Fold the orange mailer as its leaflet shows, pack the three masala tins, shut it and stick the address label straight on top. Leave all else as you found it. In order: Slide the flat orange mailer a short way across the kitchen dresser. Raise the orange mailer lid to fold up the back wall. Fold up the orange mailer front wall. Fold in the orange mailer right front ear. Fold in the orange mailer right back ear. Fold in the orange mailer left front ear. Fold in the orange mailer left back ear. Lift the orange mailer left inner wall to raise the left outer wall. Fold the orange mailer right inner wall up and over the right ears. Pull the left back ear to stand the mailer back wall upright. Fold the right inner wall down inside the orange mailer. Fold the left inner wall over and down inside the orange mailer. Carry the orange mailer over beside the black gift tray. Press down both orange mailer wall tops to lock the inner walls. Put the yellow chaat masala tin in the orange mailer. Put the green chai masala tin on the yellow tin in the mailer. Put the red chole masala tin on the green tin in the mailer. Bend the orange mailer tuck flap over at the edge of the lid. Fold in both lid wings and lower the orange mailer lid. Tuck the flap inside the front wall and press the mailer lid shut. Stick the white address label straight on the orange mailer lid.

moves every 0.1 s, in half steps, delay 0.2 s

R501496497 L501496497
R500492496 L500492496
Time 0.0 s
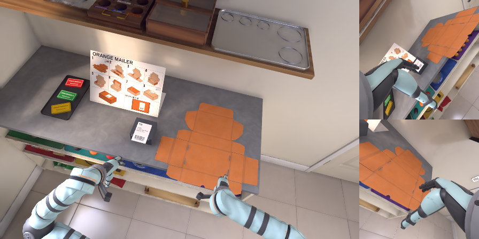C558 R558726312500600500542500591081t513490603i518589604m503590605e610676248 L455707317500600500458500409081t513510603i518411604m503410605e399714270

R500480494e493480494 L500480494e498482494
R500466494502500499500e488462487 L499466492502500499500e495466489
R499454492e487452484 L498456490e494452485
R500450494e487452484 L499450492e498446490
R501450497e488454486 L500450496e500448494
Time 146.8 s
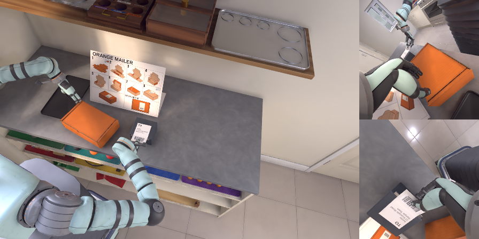C558 R467754375520542588491591459000t513534604i518541605m504542604e493712283 L380737422500600500412500548036t513485604i518437605m504436605e298690399

R493464477
R484444492500502500500
R467430505500504500500
R439448520500508500500
R417474534500510500500e467524600
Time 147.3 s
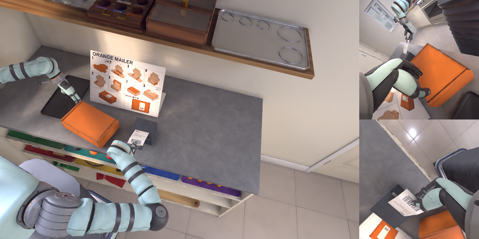C558 R464744368521542588491591459000t513534604i518541605m507542604e496706281 L380736422500600500412500548036t513485604i518437605m504436605e298690399

R407490538500510500500e452530606
R406496538500510500500e443522605
R406496538501510502500e438514601
R407496538501512502500e432508597
R407496536500512500500t505528484m498490494e425502591
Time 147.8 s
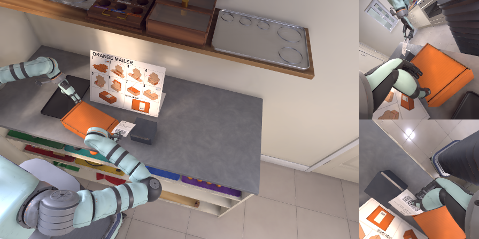C558 R446737376527542586488591460000t513534604i518541605m507542604e487710307 L380737422500600500412500548036t513485604i518437605m504436605e298690399

R407496536500510500500e421498582
R407496536501510502500e417494573
R407496536501510502500m502493497e413492563
R407494538501510502500t505529484m502495498e415474563
R416494532501510502500e423462555
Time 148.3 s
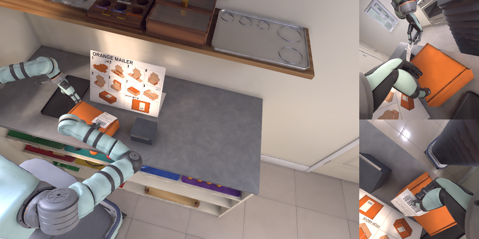C558 R417737388538542583483591462000t513534604i518541605m502541604e465710331 L380737422500600500412500548036t513485604i518437605m504436605e298690399

R451496518m501492495
R486496503
hold
R505498496
R500502496m499491495 L507498495
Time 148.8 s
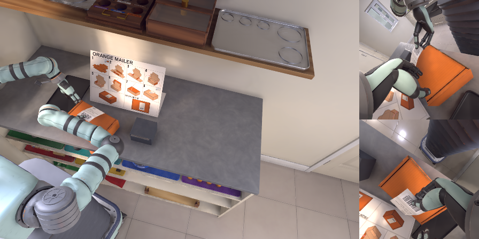C558 R400736395543542580480591463000t513534604i518541605m505542605e449704342 L379737422500600500412500548036t513485604i518437605m504436605e298690399

R495522493499500498500 L530508488
R494542490 L557516477
R494552485497500499500m501493496 L570520471
R495550483 L574520470
R497528488 L574522470
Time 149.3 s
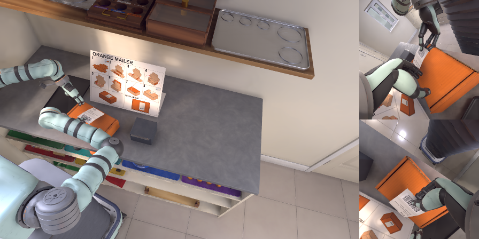C558 R400740395543542580481591463000t514534604i518541605m503541604e448707341 L384738420500600500412500548036t513485604i518437605m504436605e303692400

R500506494t504529484m499491495 L569524472
L555538476
L541548479
Rm498490494 L526542483
L515530490
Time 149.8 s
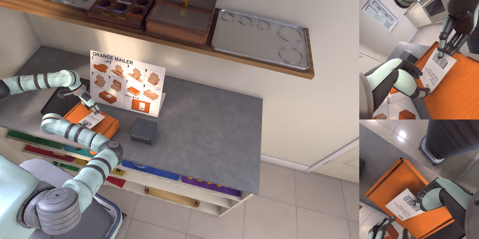C558 R399749392543543579481590462000t514534604i518541605m507541604e447711340 L405747413500600500412500548036t513485604i518437605m504436605e318699400

Rm499491495 L506514493
Rt503522489i498485493m501494497 L500510496
Rt501508497i500495498m502498499 Lt500497500m499498501
Rt501500500i500501500m502500500 Lt500496500i500499500
Rt500499500i500502500m500501500 Li500498500
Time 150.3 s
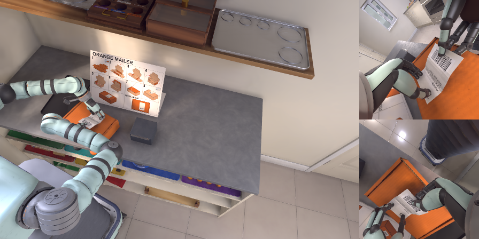C558 R399749392543543579481590462000t513534604i518541605m502541604e447711340 L409753410500600500412500548038t513488604i517437605m504438605e322702399

Rt500499500i500502500m500502500 Lt500495500
Rt500498500i500503500m500502500 Lm500498501
Rt500495500i500508500m500507500 Lt500495500i501499501
Rt500490500i500513499m500511500 Lt500494500
Rt500492500i500516499m501513499
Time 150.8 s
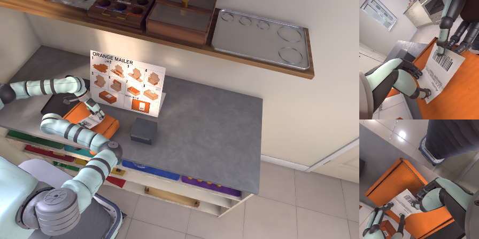C558 R398749392543543579481590462000t513531604i518544605m503544605e447711340 L409753411500600501412500548038t513487605i517436605m503437605e323702399

Ri499513499m501512499 Lm500498501
Ri499506500m501509499 Lt500494499i500499500m500498501
Ri500498501m500508500 Lt500493499
Ri500495501m500506500
hold
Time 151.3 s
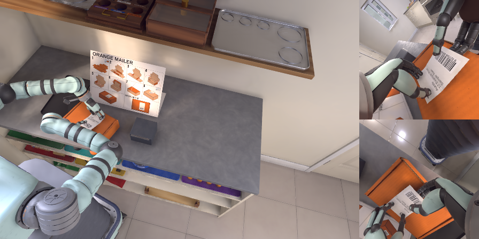C558 R399748393543543579481590462024t513523604i517562604m504558604e447710340 L409753411500600500412500548037t513486605i518436606m504437605e322702399

Rm500505501 Lt499495500
Lt499496500m500497502
Rm500505502 Lt499497500
R500500496
R497500486m500504501 Lt499498500
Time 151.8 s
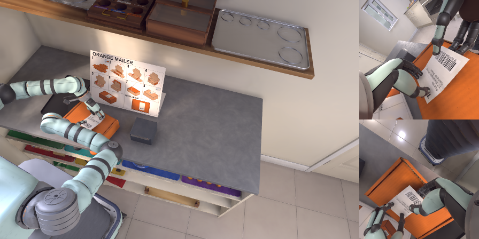C558 R398748392543543579481590462023t513522604i517557605m504558604e448710340 L409753411500600500412500548034t513483604i518436605m503437605e322702399

R491498478 Li499499500
R485498469m499503501
R487496462m499502501 Lt499499500m500496502
R505486448
R528474437t499496500i500504500m500502500
